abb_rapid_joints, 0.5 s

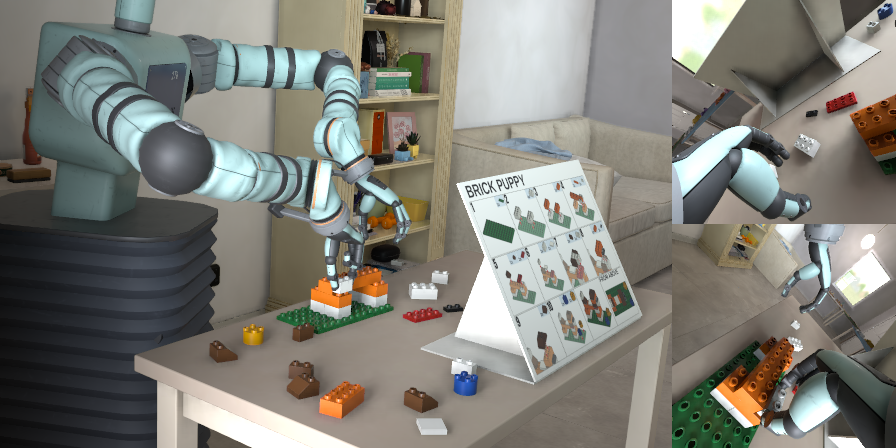R joints 64 59 -71 114 71 -50 32, 465 -98 68, 2 0 -100, 55 84 2, 17, tips 13 17 104, 14 55 106, 5 38 53. L joints 88 53 -93 117 62 -79 117, 500 105 101, 0 0 -100, -100 8 0, 46, tips 12 -10 104, 17 -68 105, 3 -68 105. Torso joints 216. Base. Camera 658 -1454 467, -15 96 -22, 99 17 5
T_ROB_R: MoveAbsJ [63.5,58.5,-70.9,113.7,70.7,-49.7,31.6], vmax, fine, tool0;
T_ROB_R: g_MoveTo 16.9;
T_ROB_R: Set_thumb [12.6,16.7,104.4];
T_ROB_R: Set_index [14.3,55.0,105.6];
T_ROB_R: Set_middle [5.4,37.5,52.7];
T_ROB_L: MoveAbsJ [88.4,53.3,-93.3,116.6,62.2,-78.6,117.2], vmax, fine, tool0;
T_ROB_L: g_MoveTo 46.0;
T_ROB_L: Set_thumb [12.3,-9.7,104.0];
T_ROB_L: Set_index [17.3,-68.2,105.1];
T_ROB_L: Set_middle [3.3,-68.4,104.5];
Set_torso [215.8];
Set_base [0.0,0.0,0.0];

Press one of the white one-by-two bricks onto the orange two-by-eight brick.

T_ROB_R: MoveAbsJ [62.6,58.3,-70.8,113.4,69.4,-49.3,32.1], vmax, fine, tool0;
T_ROB_R: g_MoveTo 1.7;
T_ROB_R: Set_thumb [15.6,35.7,100.4];
T_ROB_R: Set_index [15.9,37.0,99.1];
T_ROB_R: Set_middle [5.4,37.1,53.3];
T_ROB_L: g_MoveTo 45.7;
T_ROB_L: Set_thumb [12.2,-9.7,104.0];
T_ROB_L: Set_index [17.3,-68.3,105.1];
T_ROB_L: Set_middle [3.2,-68.6,104.6];
Set_base [0.0,0.1,0.0];
